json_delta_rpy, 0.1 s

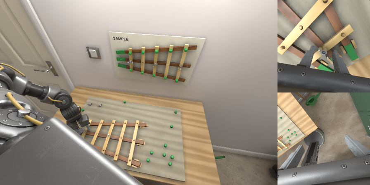R 453 -358 539, 0 0 -100, 0 -100 0, 110. L 237 530 53, 1 0 -100, -84 54 -1, 46. Base. Head 33 47. Camera 117 44 781, 58 37 -73, 54 -84 0

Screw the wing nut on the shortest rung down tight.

{"left": {"grip": 0.06}}
